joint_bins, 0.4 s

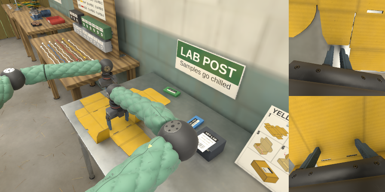R joints 102 15 -108 92 101 -75 -5, 769 113 15, 0 0 -100, 98 -19 0, 99. L joints 91 45 -93 76 91 -87 -80, 936 370 12, 0 0 -100, -93 37 0, 18. Torso joints 479. Base. Camera 244 -524 787, 62 53 -59, 64 -77 -1

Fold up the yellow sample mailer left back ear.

128 128 128 128 128 128 128 232 127 128 129 131 127 129 136 41 128 128 128 128
